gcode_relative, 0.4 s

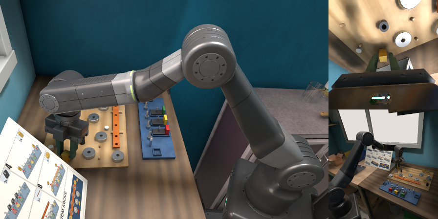R 691 197 894, -3 20 -98, -99 -12 0, 31. Base. Camera 335 555 1509, 18 -75 -64, -92 -36 17

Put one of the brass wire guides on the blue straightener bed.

G91 G1 X0.1 Y-0.3 Z-0.3 A0.0 B0.0 C0.0 S0.0
